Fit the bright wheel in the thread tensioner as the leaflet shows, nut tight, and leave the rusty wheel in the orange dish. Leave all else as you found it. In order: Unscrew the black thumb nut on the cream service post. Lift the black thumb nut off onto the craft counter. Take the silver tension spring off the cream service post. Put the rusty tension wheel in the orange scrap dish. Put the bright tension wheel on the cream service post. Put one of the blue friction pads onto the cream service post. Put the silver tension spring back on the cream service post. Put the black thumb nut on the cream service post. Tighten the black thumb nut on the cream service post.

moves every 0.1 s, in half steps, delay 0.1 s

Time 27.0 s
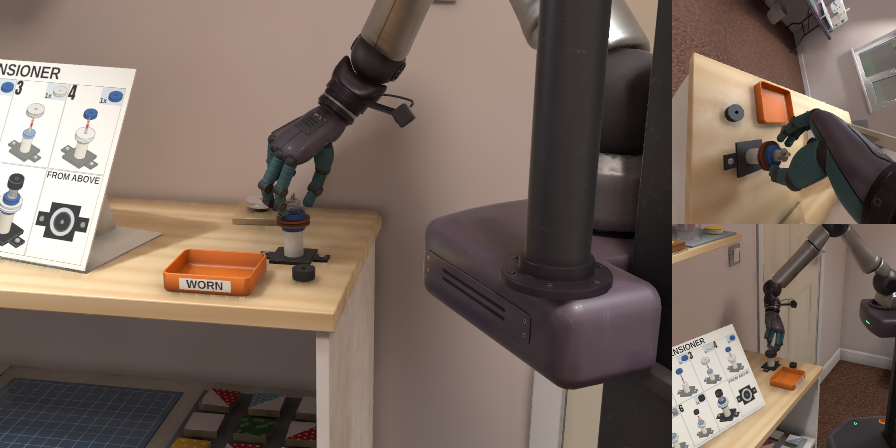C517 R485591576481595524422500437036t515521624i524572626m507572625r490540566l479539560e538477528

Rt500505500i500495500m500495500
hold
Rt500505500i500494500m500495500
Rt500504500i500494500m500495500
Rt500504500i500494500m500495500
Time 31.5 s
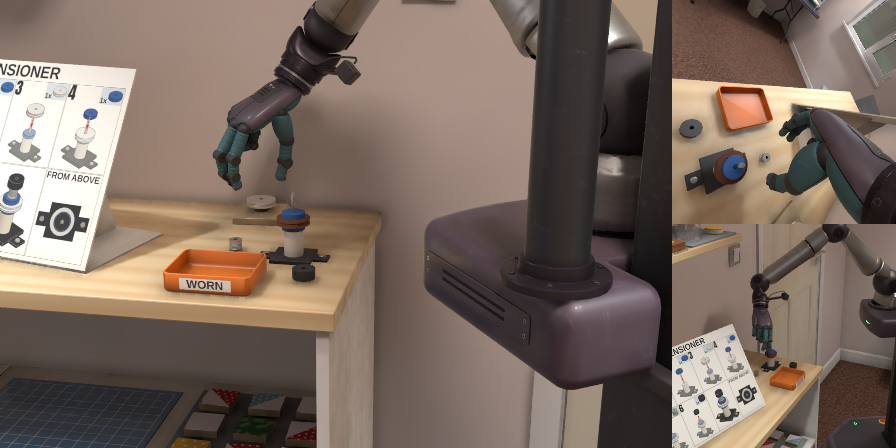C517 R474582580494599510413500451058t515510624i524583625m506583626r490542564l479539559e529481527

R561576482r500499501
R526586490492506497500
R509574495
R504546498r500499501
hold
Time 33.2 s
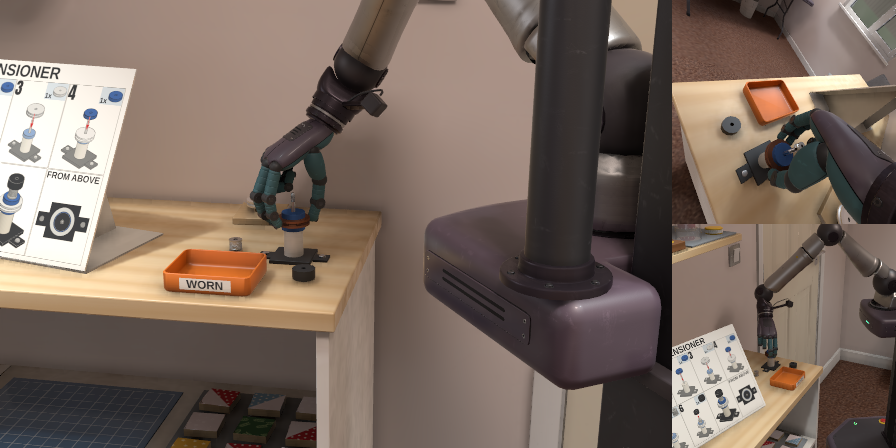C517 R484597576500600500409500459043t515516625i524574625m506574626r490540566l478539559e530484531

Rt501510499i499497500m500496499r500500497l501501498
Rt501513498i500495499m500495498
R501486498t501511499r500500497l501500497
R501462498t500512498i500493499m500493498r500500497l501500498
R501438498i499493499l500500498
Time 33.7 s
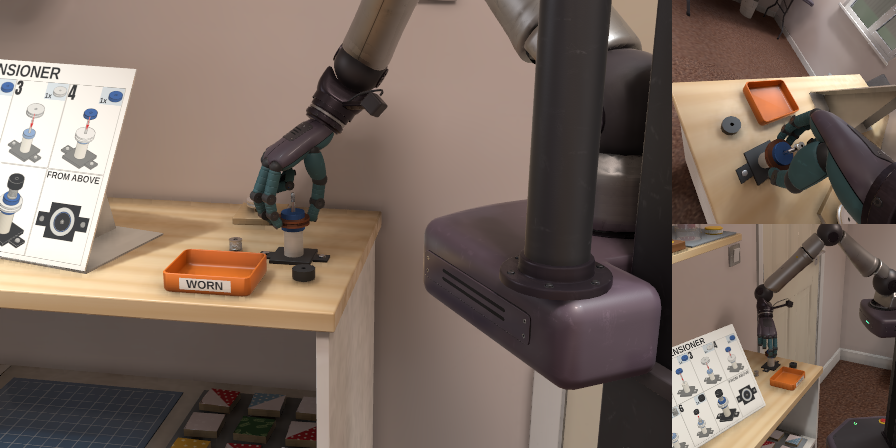C517 R484596576500600500409500459042t515518624i524574625m506574625r490540563l479540557e530484531

R504422498r500500497l500500498
R490422484i499494499l500500498
R463436460500498500500r500501497l500501498e501464460
R430460431e486472456
R402490404500496500500t501513498r500501498l500501498e471482456
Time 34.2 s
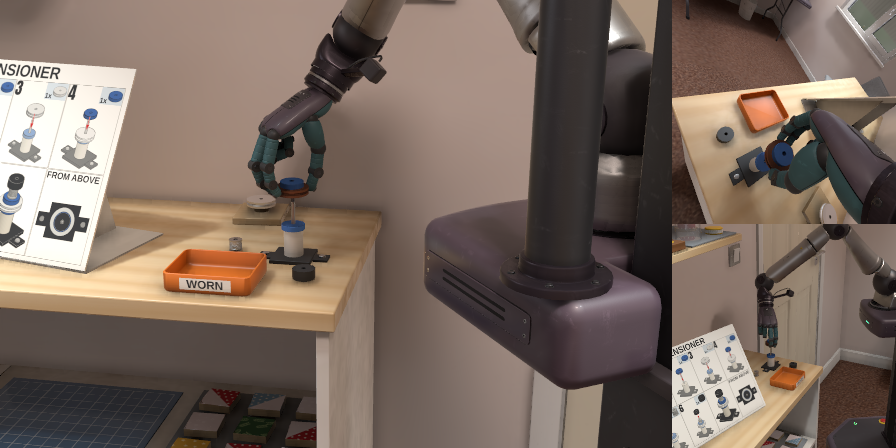C517 R483584575500600500409500459041t514517624i524573625m506573625r490540559l478540554e532478525

R391526396e456500465
R394564395500496500500r500501498l500501498
R415590414
R444604442
R472588468500498500500r500502499
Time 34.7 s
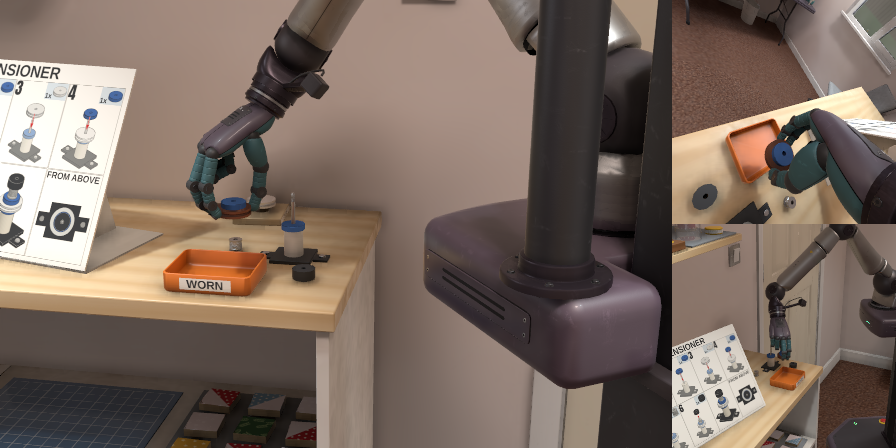C517 R463589557500600500410500457041t515517624i524573625m506573625r490541556l478542551e524478519

R490558487
hold
hold
hold
hold
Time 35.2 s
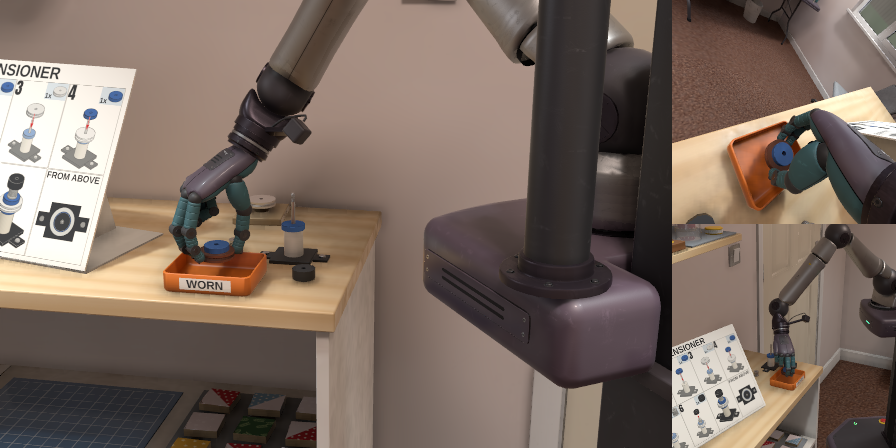C517 R459601553500600500410500456041t515517624i524573625m506573625r490543556l478542551e519484521

R498518499
R496536499
R496544499
R497538500
R501524498
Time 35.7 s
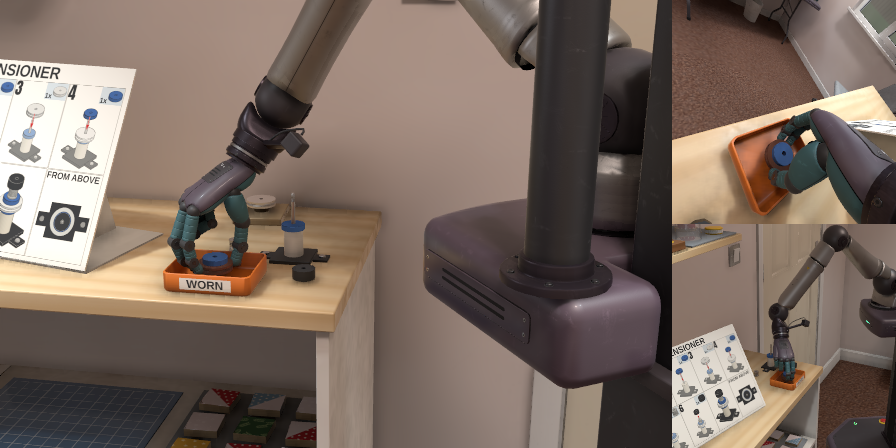C517 R458606553501600500410500456041t515517624i524573625m506573625r490543556l478542551e518487523

hold
hold
hold
Rt501510499i500496499m500496499
Rt500503500i500499500m500499500
R503498500500498500500t500499500i500501500m500501500
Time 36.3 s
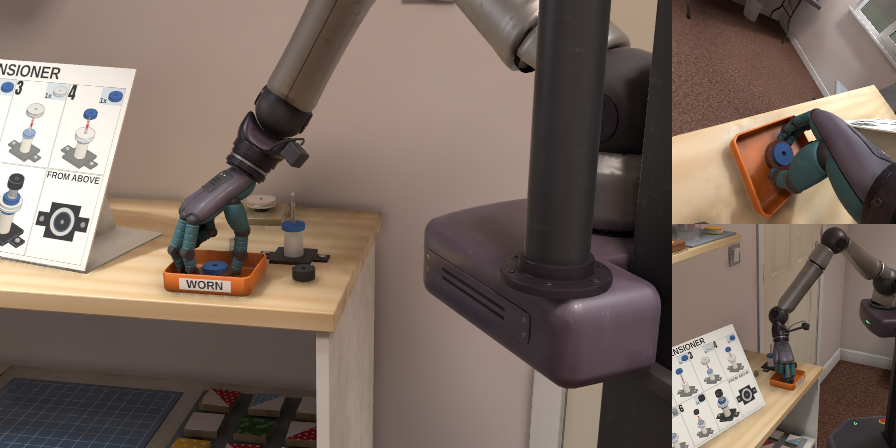C517 R458608553500600500410500456041t515517624i524573625m506573625r490543556l478542551e517489524

R503494500t500497500i500503500m500503500
R503472500502500501500t500495500i500505500m500505500
R501442498505504507500i500507500m500507500r500498504l501498502
R502398497518514519500t500499500i500505500m500505500l500499503e561418465
R507368501529526534500m500502500r500498507l501498506e594392452
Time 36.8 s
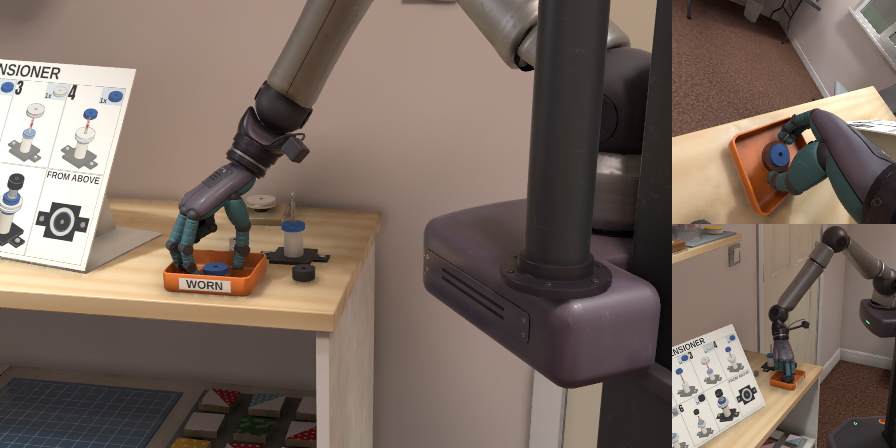C517 R458604553499600501410500456053t514512624i524580625m506580625r490542558l478541552e520484522

R515360530534540540500t501501500r500500504e610396458
R523374567530550539500r500500502l500500502
R527414614518560535500r500500502l500500502
R528454648505564529500
R529482669494568526500
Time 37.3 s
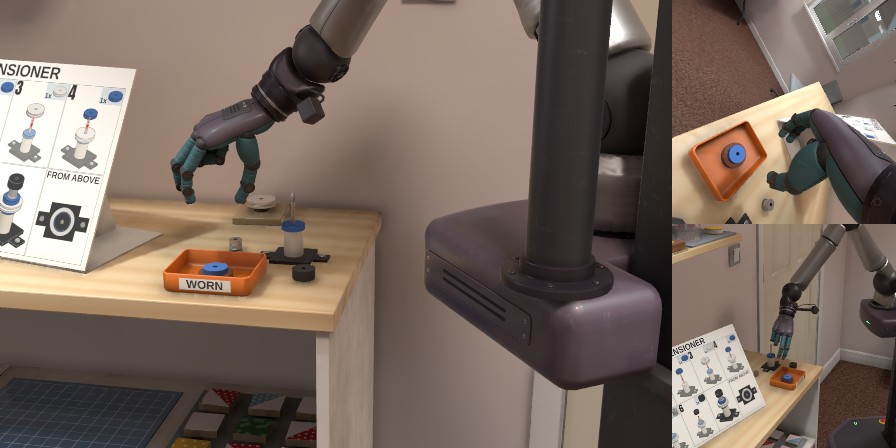C517 R459582561480595522404484478053t515512624i524581625m506581625r490541563l478540557e536470517

R529494679488570524500r500500502l500500501
R530498680485572522500l500500501
R530498680482570519500
R528498676479568514500r500499501
R525500671477564507500
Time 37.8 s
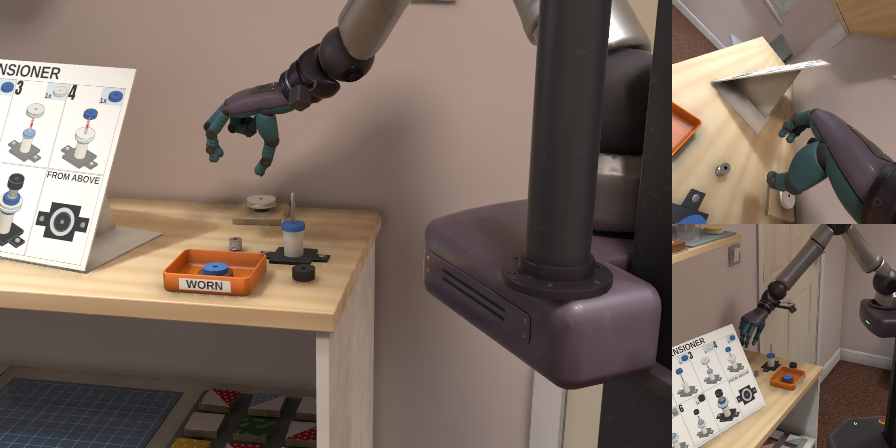C517 R464580595477594526408470525053t515512624i524581625m506581625r490541565l478539559e538476527

R519518646474556497500e438568530
R513542618470548489500e393586509
R507562590468540482500e367606497
R500582561467534477500
R497598536468528472500
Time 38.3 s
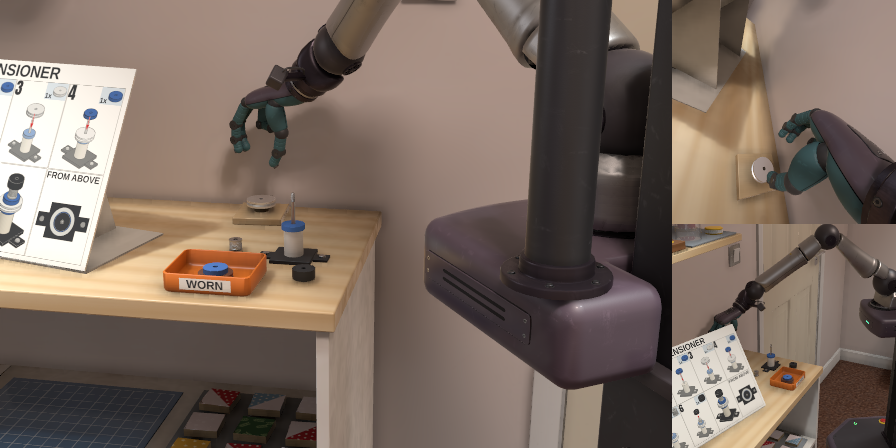C517 R469585623485598515424480561053t515512624i524581625m506581625r490540566l478539559e526490533

R496586515476520476500
R499558502485512483500
hold
hold
hold
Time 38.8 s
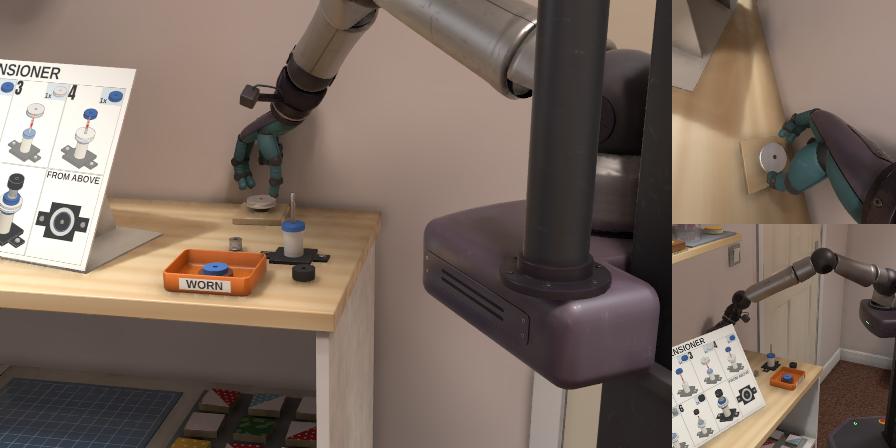C517 R469600627500600500431500573053t515512624i524581625m506581625r490540566l478539559e511508533

hold
R502510501t500498500i500502500m500502500
R500520503
R502526504
R502524501
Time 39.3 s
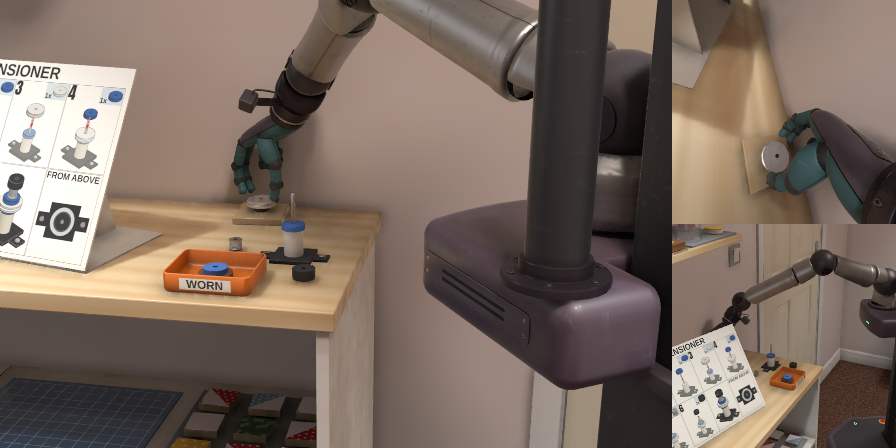C517 R468602627501600500431500573057t515511624i524583625m506582625r490540566l478539559e511510533

R503516500
hold
hold
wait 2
Rt500506500i500495500m500495500
hold
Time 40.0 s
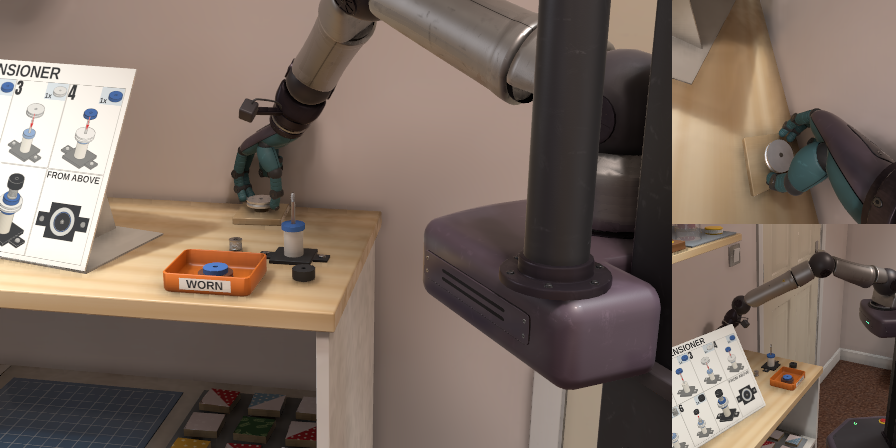C517 R468605627500600500431500573057t515511624i524583625m506582625r490540566l478539559e511511534

Ri500495500m500495500
Rt500504500i500495500m500495500
Rt500504500i500495500m500495500
Rt500504500i500495500m500495500
Rt500499500i500498500m500501500
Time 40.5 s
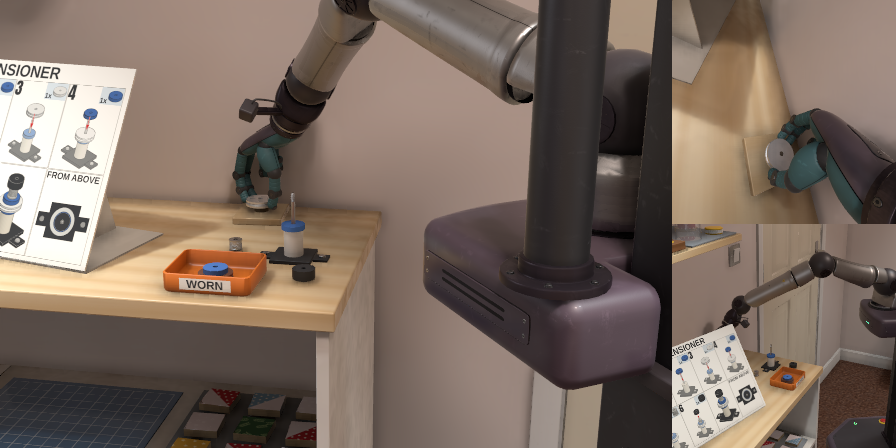C517 R468605627500600500431500573043t515517625i524575625m506575625r490540566l478539559e511511534

Rt500504499m500498499r500500499
Rt500509499i499498500m500496499r500500497l501500498
Rt501513498i499496499m500494498
R503490500i499495499r500500497l501501497
R503478500t501512498i499494499m500493498r500500497
R502450497508498506500r500500497l500500498
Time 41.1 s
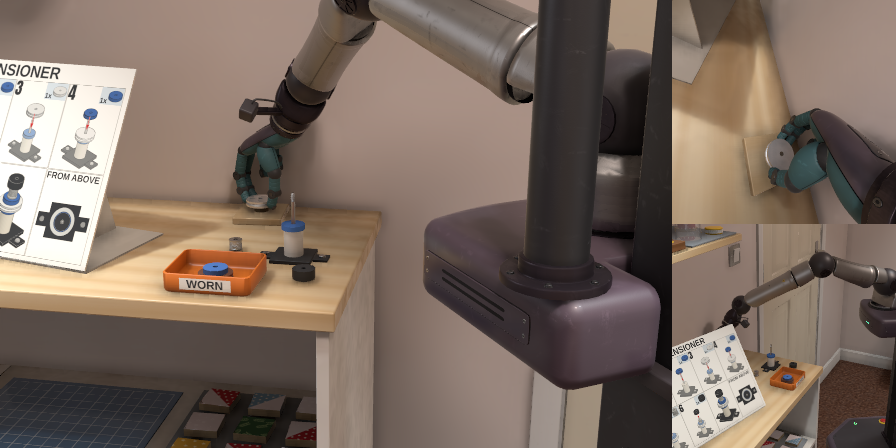C517 R468605627500600500431500573041t515518624i524574625m506575625r490540563l479540557e511511534

R506420492520494516500r500500497l500500498
R511406480531488522500r500500497l500500498
R518414468534484522500e602380504
R520430452532482518500i500494499m500494499r500501498l500501498e606396508
R519442444529480515500e587416497
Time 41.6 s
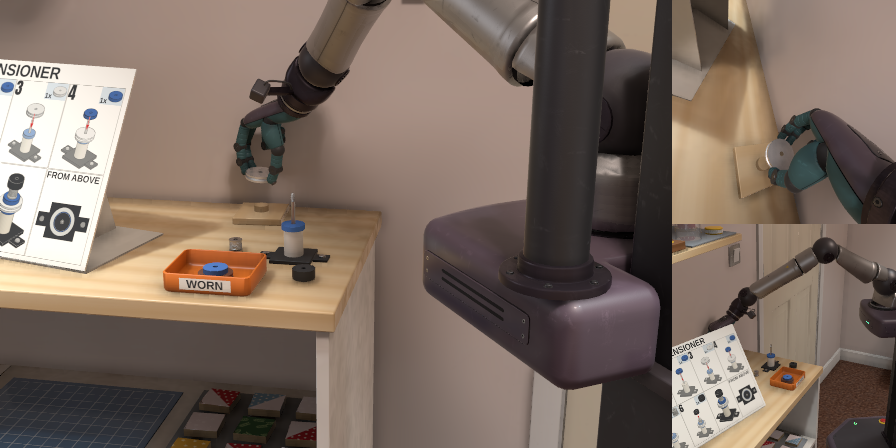C517 R469592626490599512429485569041t515518624i523574625m506575625r491540559l479540554e519496532

R520448439528478512500e556432478
R529456413526468506500t500512498r499501498l500501498
R542468380524458499500
R550476351516448490500
R554482336507444482500r500502499
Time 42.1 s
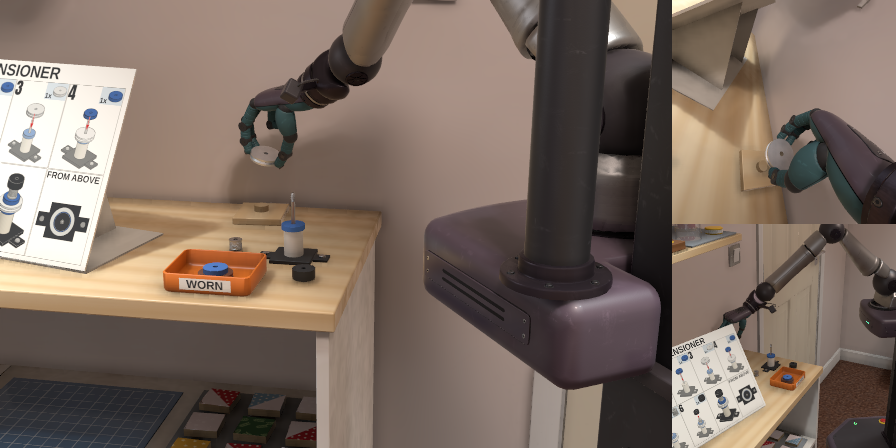C517 R473582612480594527420468551041t515518624i524574625m506575625r490541556l478542551e532481528

R548488344490448474500e521440432
R541492362471456466500e489458430
R534500387459466462500e468478441
R528516420457476464500
R523528449467486471500
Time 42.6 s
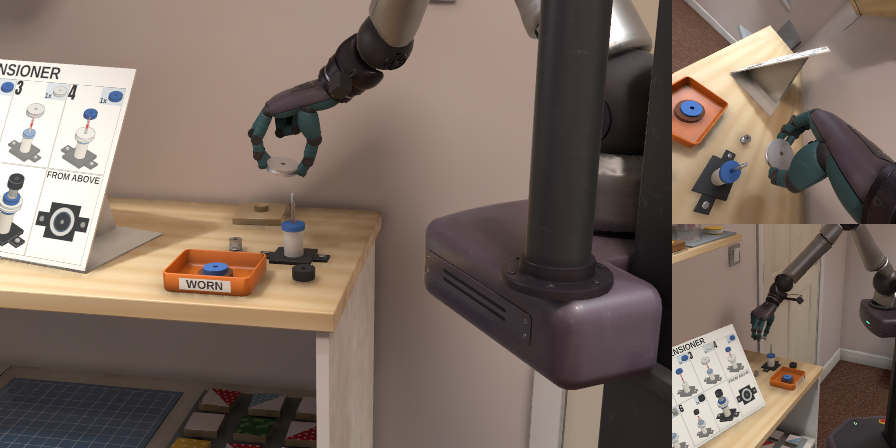C517 R481580584487598515404484523041t515518624i524574625m507575625r490543556l478542551e534469515

R516526474479492481500
R509516489
hold
hold
hold
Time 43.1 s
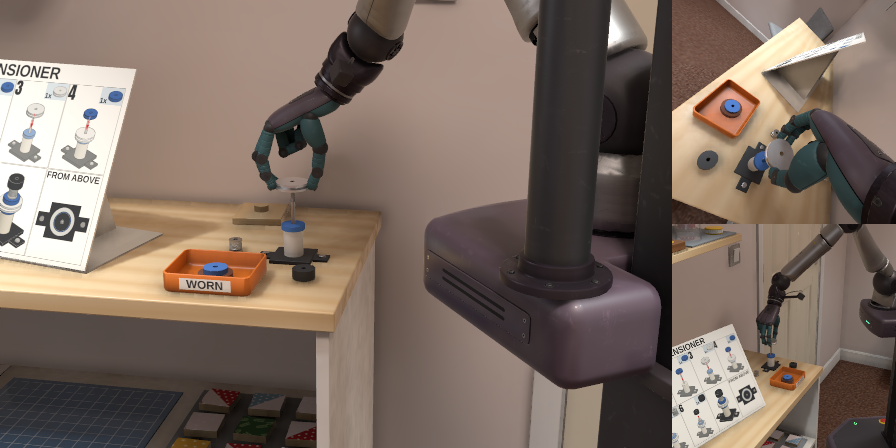C517 R484584577499600500402499518041t515518624i524574625m507575625r490543556l478542551e530471514

R504500498
R505502497
R505504497
R504506498
R502506501
R500508503
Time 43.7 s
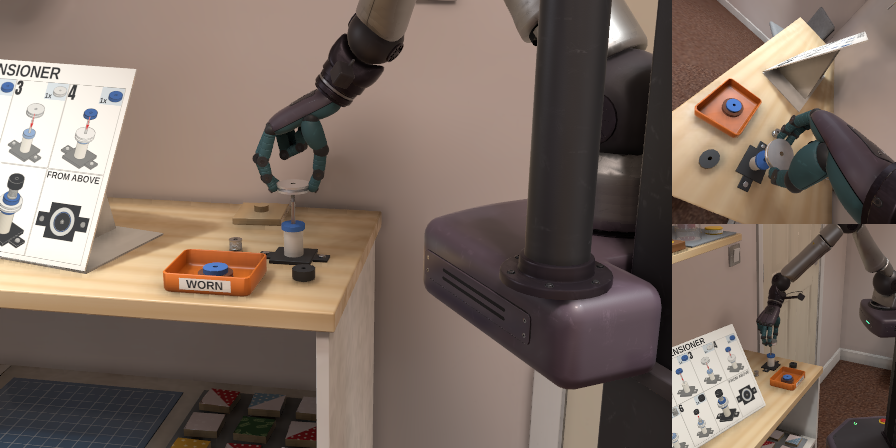C517 R484584576500600500402500518041t515518624i524574625m507575625r490543556l478542551e529471514

R499508502
R501508498
hold
R504502498
hold
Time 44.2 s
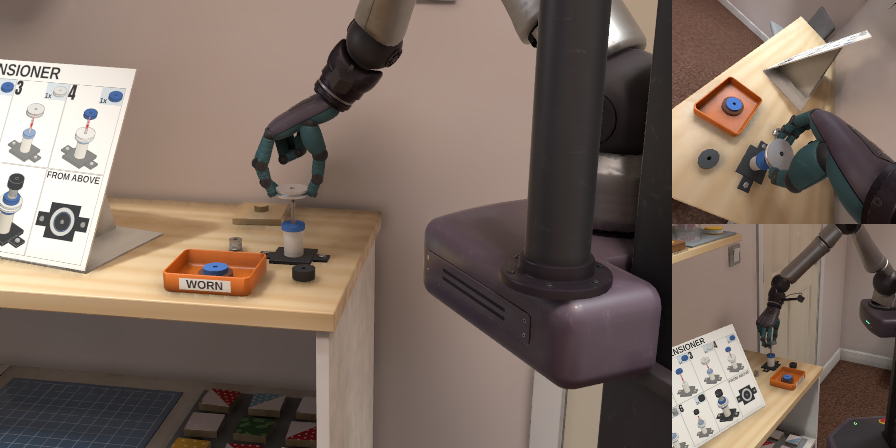C517 R484586577500600500402500518041t515518624i524574625m507575625r490543556l478542551e529472515

hold
R503510500
R503520500
R503522500
hold
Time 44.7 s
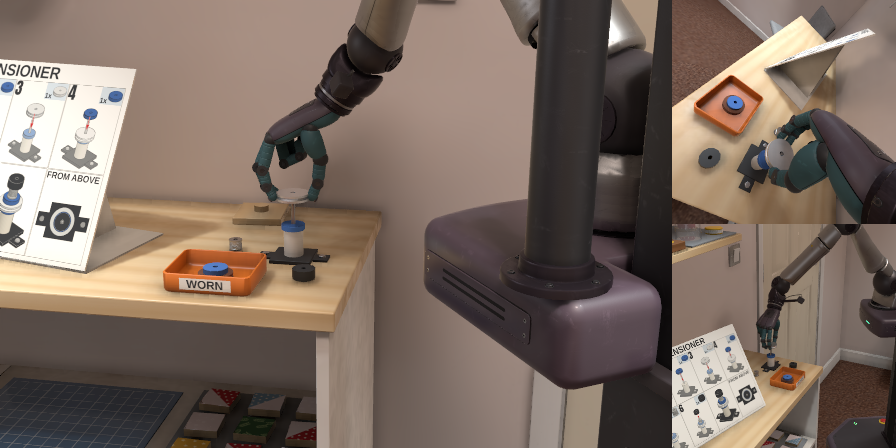C517 R484588577500600500402500518041t515518624i524574625m507575625r490543556l478542551e529473516

hold
hold
hold
R503524500
R503544500
R503550500
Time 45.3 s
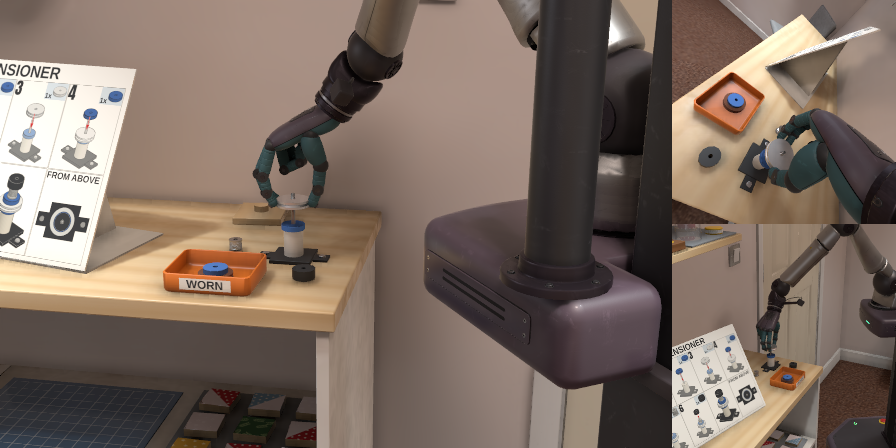C517 R484591577500600500402500518041t515518624i524574625m507575625r490543556l478542551e528474517

R501536498t501511498
hold
hold
hold
hold
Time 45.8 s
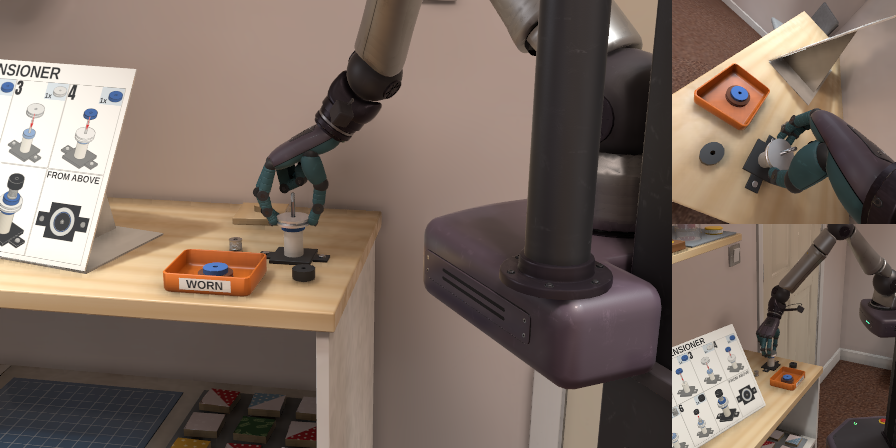C517 R484597577500600500402500518041t515518624i524574625m507575625r490543556l478542551e527477521

Rt501506499i499497499m500497499
R503500500500498500500t500500501i500500501m500499500
R503498500t500498500i500502500m500502500
R503494500t500496500i500504500m500505500
R504474498t500493500i500509500m500508500r500499502l500499501
R501448498t500495500i500507500r500497503l501497503
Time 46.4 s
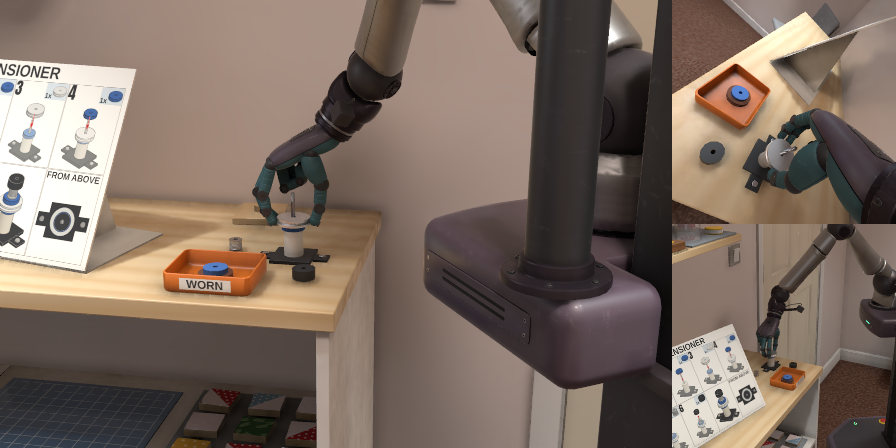C517 R484596577500600500402500517050t515514624i524579625m507579625r490543556l478542551e527477520

R496416492r500498506l500499504
R487400484m500501500r500499504l500499503
R471414469r500500503l500499506
R462444462r500500502
R466474465r500500502
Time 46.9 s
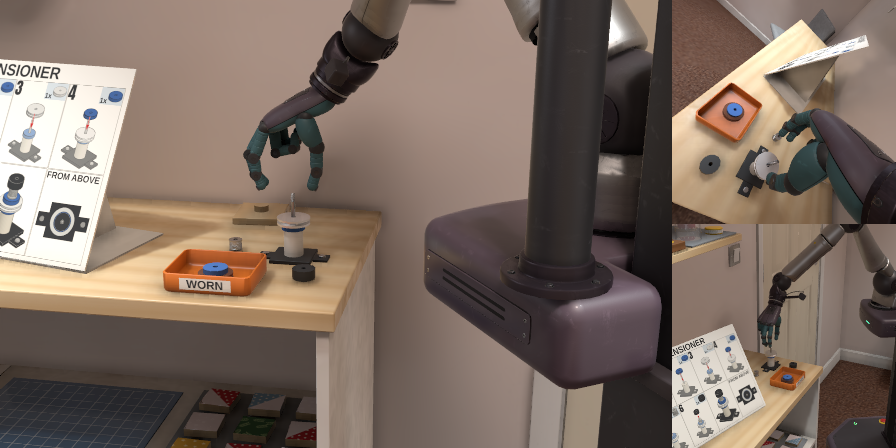C517 R481581573500600500401500517057t515511624i524583625m507583625r490540562l478539558e529470511

Rr500500502
Rr500500502
Rr500500502
Rr500500502
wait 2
Rt500498501i499504501m499495498
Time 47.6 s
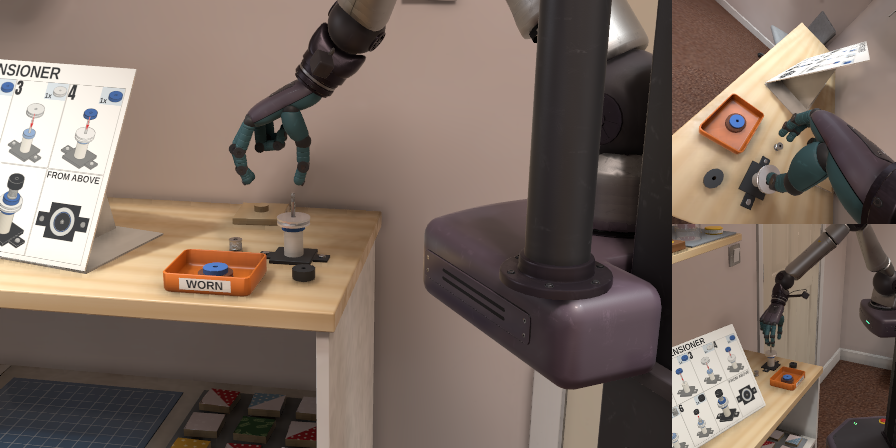C517 R478580571500600500402500517057t515511624i524583625m507583625r490540566l478539559e529469508

Rt500491501i496511501m498482489
Rt500483500i494517500m499468472
Rt500481498i494517498m500467461
Rt500486498i495511497m503480462
Rm502493477
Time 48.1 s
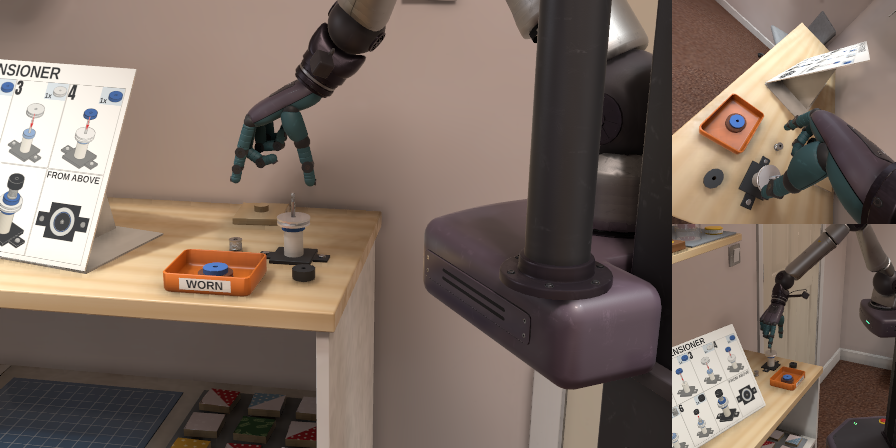C517 R478580571500600500402500517067t515492624i518602625m506547591r490540566l478539559e529469509

Ri498502499m500499491
Rm500500497
R500494497t500505501i499494500
R492482488502500504500t500515501i500488501
R477468474507496508500t500516499i500487499
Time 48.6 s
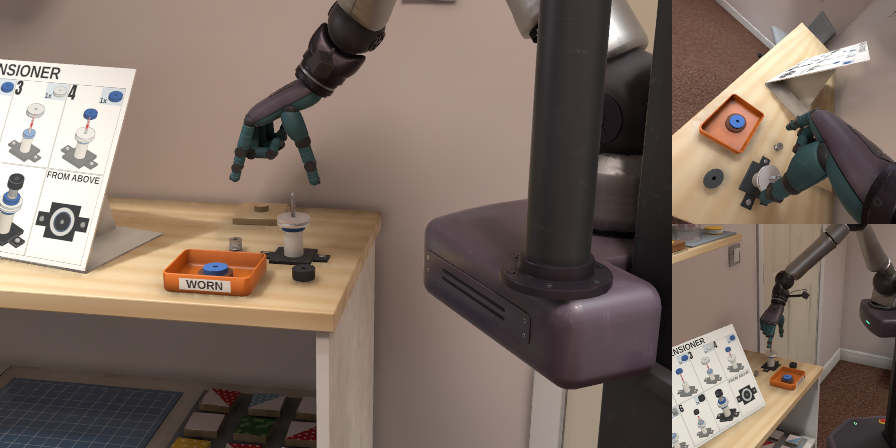C517 R478580570500600500402500517061t515494624i515596625m506544575r490540566l478539559e529469508

R453466450519486521500t500513495i500488491
R435474428532474533500t500510489i501488483
R422504415538460533500t501511484i501489484
R419544415534446522500t500506490i500497492
R430588431523436503500t500506492i500498497
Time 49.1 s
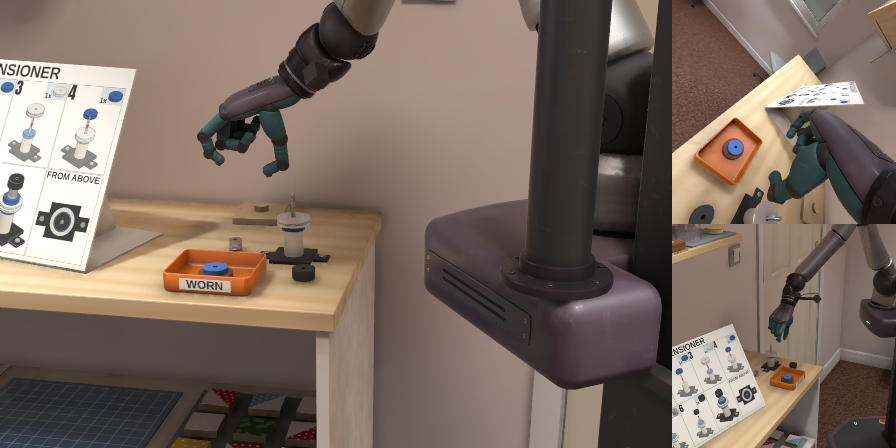C517 R466576560483598514401483502032t516513611i516578609m506544575r490540566l478539559e533465505

R451630456510430487500t499502500i500499500m500500499
R472646480493436474500t500502498i500498499m500500499
R487644494474448462500t500502499i500498499
R496614502471464459500t501501498i500499500m500500501
R502572501478480470500t500502499i500498499m500499500
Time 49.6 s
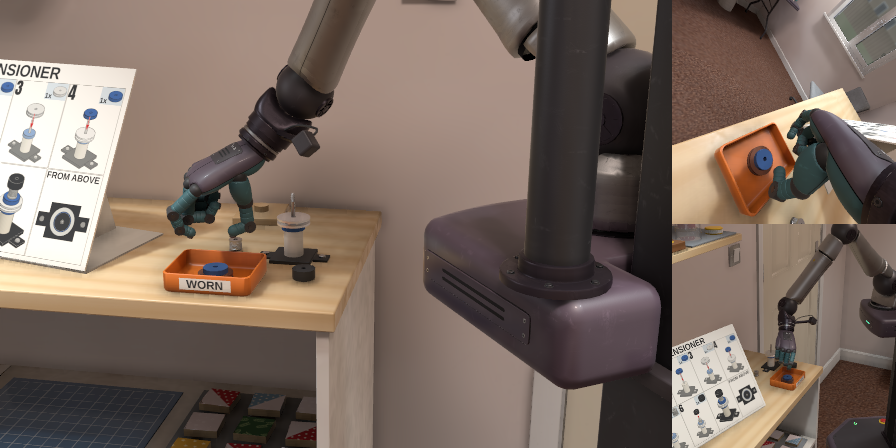C517 R457600553489599507408493461027t516518607i516576607m506544574r490540566l478539559e519480516

Rt500499500i500501501m500500501
R506510499t500499500i500501500
hold
hold
R501498498500500500500
hold
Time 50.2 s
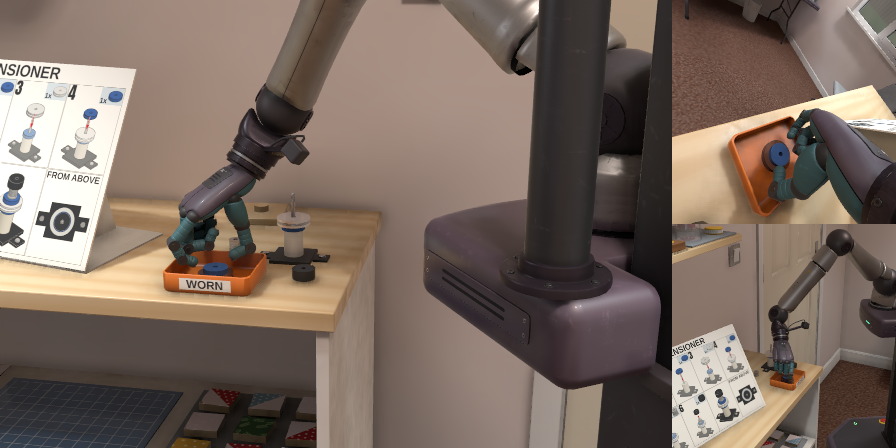C517 R458607553500600500410500456028t516517606i516576607m506544575r490540566l478539559e512489519

R503500500
R503508500
R504514498
R504516498
R504512498
hold
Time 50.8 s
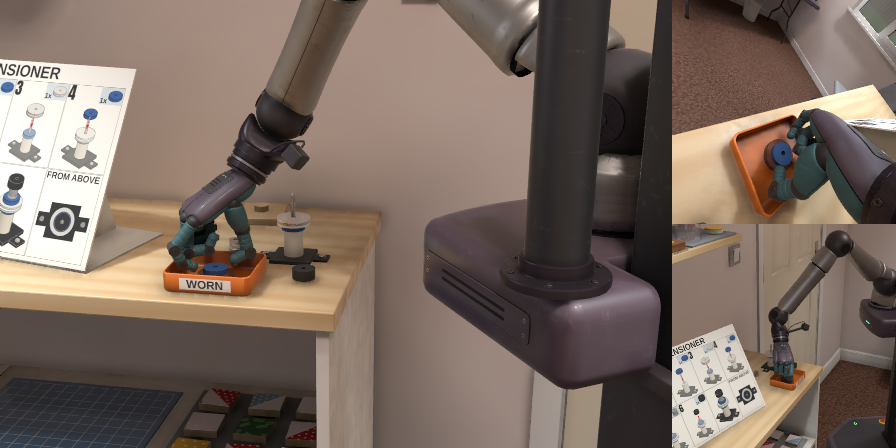C517 R458610553500600500410500456028t516517606i516576607m506544575r490540566l478539559e511491520

hold
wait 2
Rt500505500i500495500
hold
Ri501495500
Rt501502500i501495500
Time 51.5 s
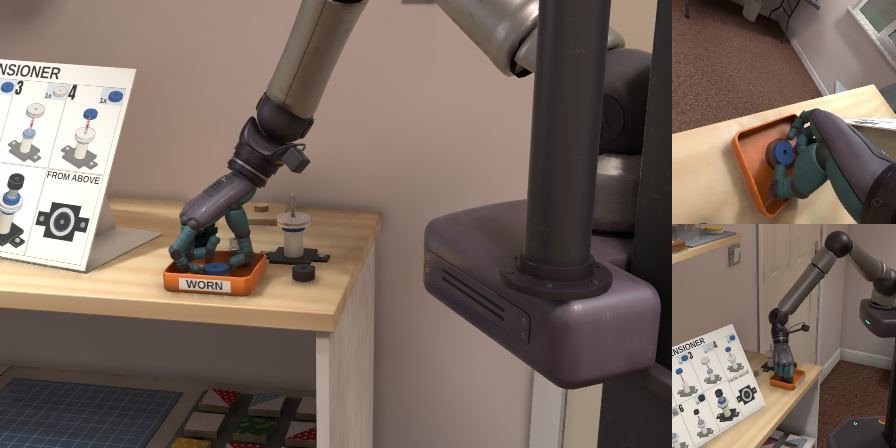C517 R458610553500600500410500456023t516521607i517573607m506544575r490540566l478539559e511491520

Ri501495500
Ri500495500
Rt500499500i500499500
Rt500502499i500498499m500500497r500500498l501501499
R501492498r500500497l501501497
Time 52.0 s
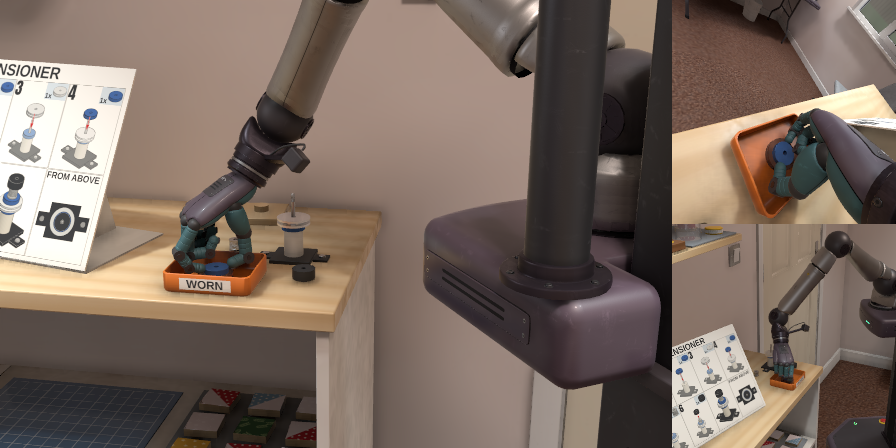C517 R458610553500600500410500456019t517522607i517568608m506544575r490540566l478539559e511491520

R501480498t500504499i501496499m500500497
R503456500m500500497r500500497
R504426501i501495499m500500497r500500497l500500498
R516398512t500503499m500500497l500500498
R536378531500502500500m500500497r500500497l500500498
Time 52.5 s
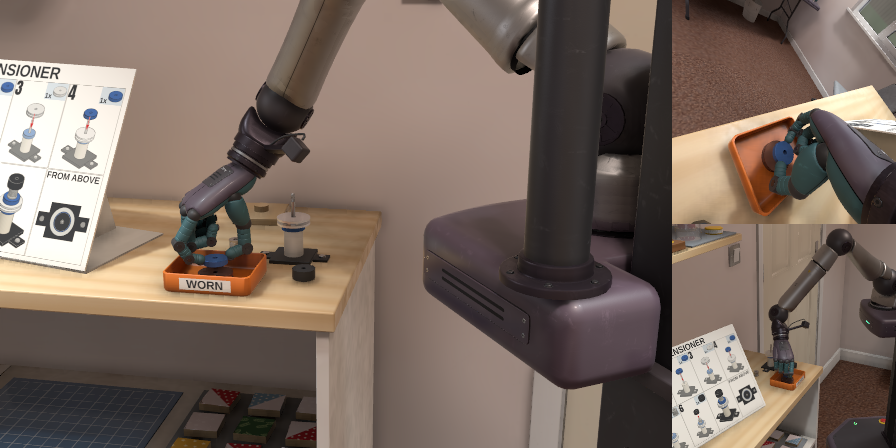C517 R458605553500600500410500456017t517524607i518568608m506544570r490540562l479540556e512488518

R565384557m500500497r500501498l500501498
R594412585498504499500m500500497
R611444598
R614470604498504499500m500501498r499501499l500501499
R598490589
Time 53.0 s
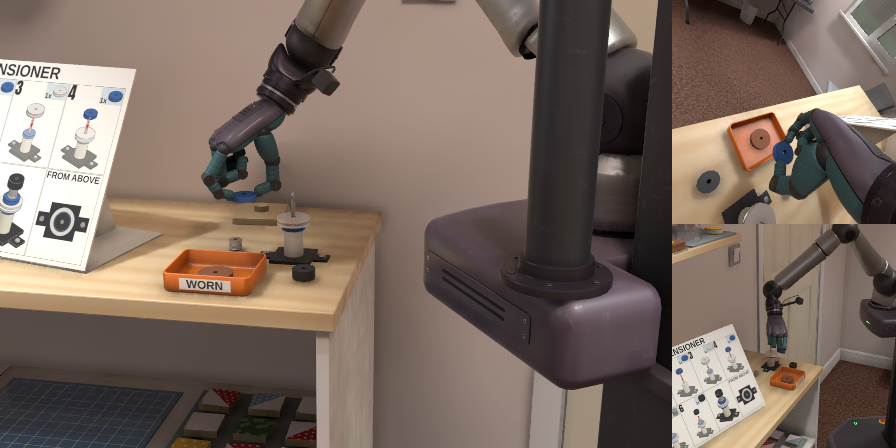C517 R470586564500600500409500458017t517524607i518568608m506544565r490541559l478541553e521479517

R571512562
R543520536
R523518516
hold
hold
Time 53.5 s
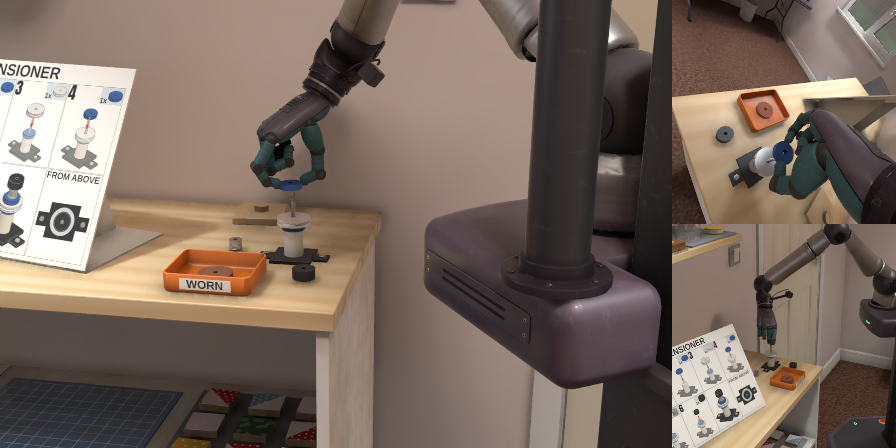C517 R484587577500600499409500458017t517524607i518568608m506545564r490542558l478542553e524482524

R503500500
hold
hold
R504502498505500504500
R504504498508500506500
R504506498507500508500
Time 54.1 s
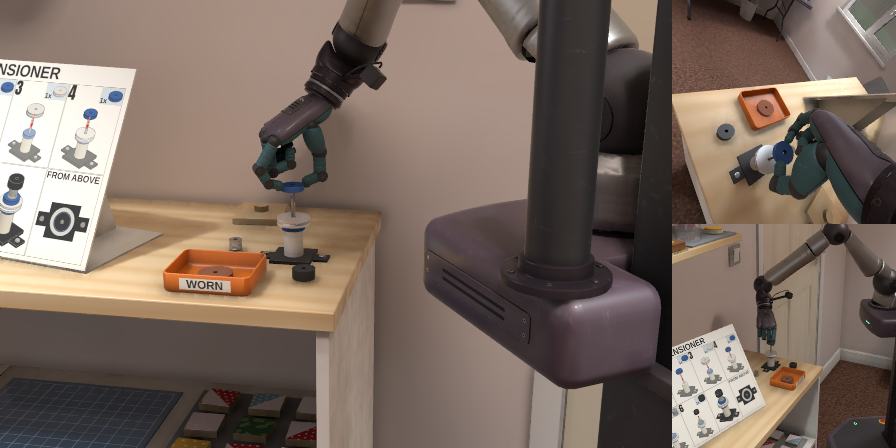C517 R484588577499600500409500458017t517524607i518568608m506545564r490542558l478542553e525482524

R501508498
R501508498
R501508498502500501500
R501506498
hold
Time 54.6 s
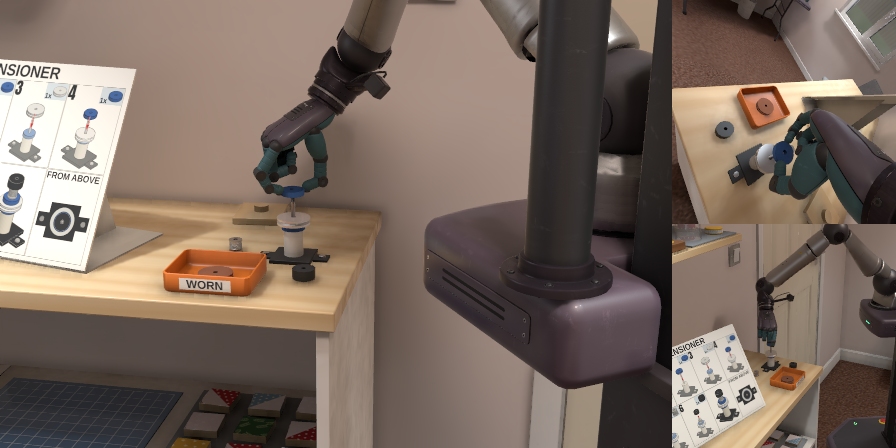C517 R484589577497600503409498458017t517524607i518568608m506545564r490542558l478542553e525482525

hold
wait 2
R504510498
R504518498
R504520498
hold
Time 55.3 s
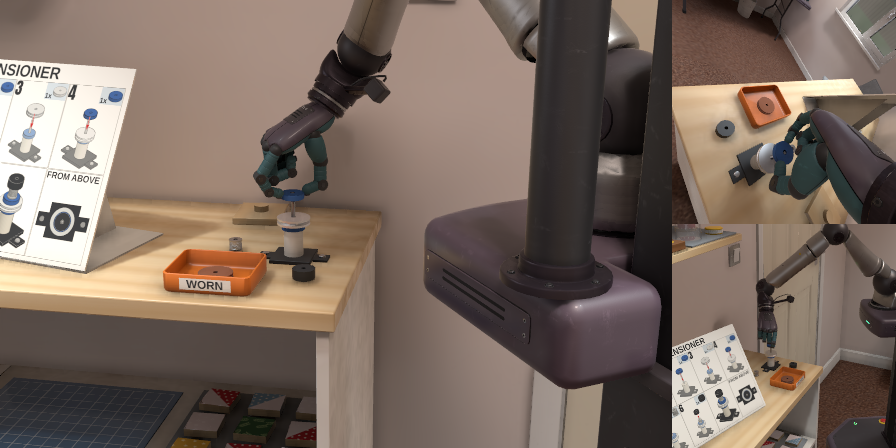C517 R484591577497600503409498459017t517524607i518568608m506545564r490542558l478542553e525482525

hold
Rt499501499i500496498m500500501
Rm500499502r500500501l501499501
Rm500499503
R503500500r500500502l501499502
